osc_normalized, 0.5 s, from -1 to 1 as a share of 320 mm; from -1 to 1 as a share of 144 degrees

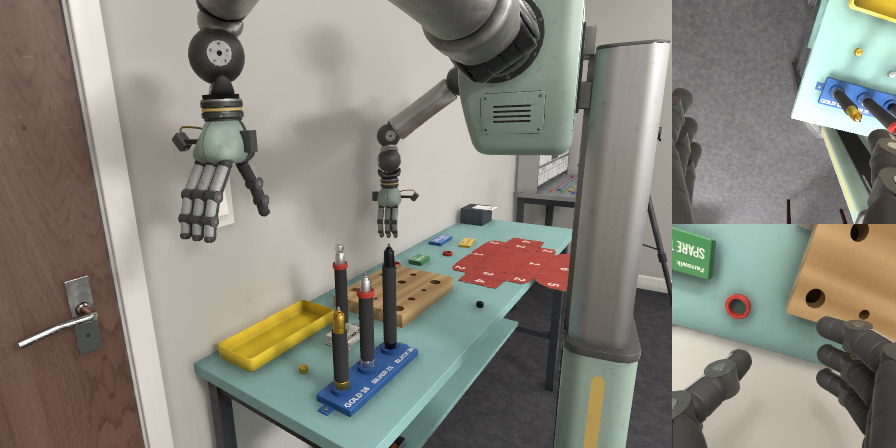R 480 -410 118, -1 1 -100, -21 98 1, 50, tips 0 -34 145, 23 33 146, 0 33 147, -23 33 146. L 406 419 368, 0 0 -100, 0 -100 0, 126, tips 0 76 145, 23 -74 147, 0 -74 147, -23 -74 147. Base. Camera -50 914 524, 47 -84 -26, -88 -48 -4

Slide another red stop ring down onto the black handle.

[0.007, -0.187, -0.244, -0.002, 0.000, 0.023, 0.21, 0.000, 0.000, 0.000, 0.000, 0.000, 0.000, 0.000, 0.000, 0.000, 0.000, 0.000, 0.000, 0.001, -0.002, 0.000, 0.000, 0.000, 0.000, -1.00, 0.000, 0.000, 0.000, 0.000, 0.000, 0.000, 0.000, 0.000, 0.000, 0.000, 0.000, 0.000, 0.000, 0.000, 0.000]
